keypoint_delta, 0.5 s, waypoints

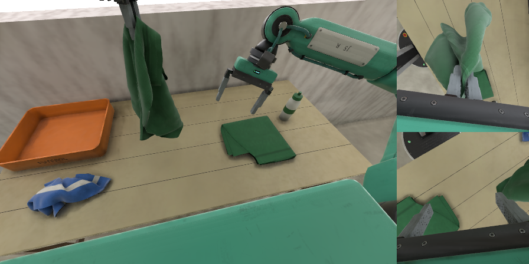R 120 319 362, -33 91 -24, -94 -29 19, 110. L -156 149 433, 1 100 0, 34 0 94, 8. Base. Head -12 52. Camera 658, 0 79 61, 100 0 0

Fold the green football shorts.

R509505515431480451466456519 L497498502509501501490501501 B500500500
